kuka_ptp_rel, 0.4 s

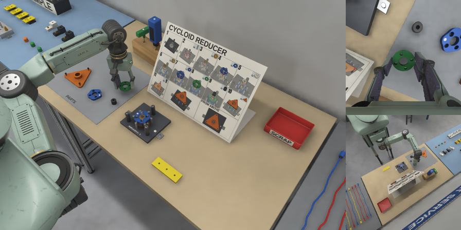R joints -77 104 83 92 -105 -97 -46, 688 262 48, 0 0 -100, -49 87 0, 52. Torso joints 584. Base. Camera 198 -431 831, 48 42 -77, 64 -76 -2

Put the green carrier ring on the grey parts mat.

PTP_REL {A1 -0.09, A2 -0.90, A3 0.57, A4 0.55, A5 0.88, A6 0.62, A7 -0.20}
GRIP(42.9)
